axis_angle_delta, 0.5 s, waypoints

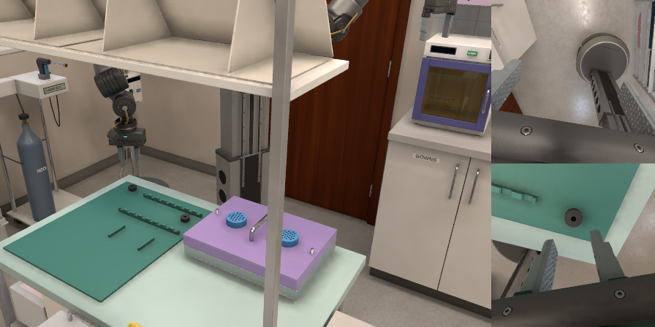R -14 -524 111, 0 0 -100, -59 -81 0, 39. L 398 413 511, 0 0 -100, 0 -100 0, 110. Base. Camera 1314 -957 760, -75 50 -43, 55 83 1

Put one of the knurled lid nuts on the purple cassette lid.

right position: 0.0 0.0 -8.6; rotation: 0.46 0.86 -0.23 0.2
left position: 0.2 -0.2 0.0; rotation: 0.87 0.50 0.00 0.1
base: 0.0 0.0 0.0
